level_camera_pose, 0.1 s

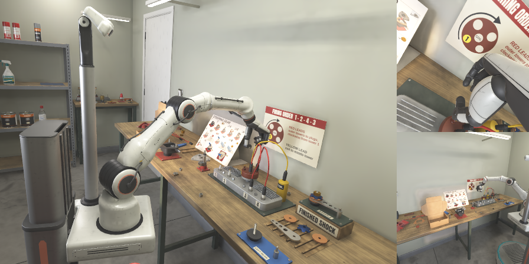R 355 467 1393, 1 100 0, 85 -1 52, 17, tips 25 40 155, 24 94 157, 9 62 106, -14 57 94, -30 55 85. Base. Camera 681, 2 27 96, 100 -8 0
R589617598501600500585499552017t500500500i500500500m500500500r500500500l500500500 B500500500

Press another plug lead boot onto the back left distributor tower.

B493523500
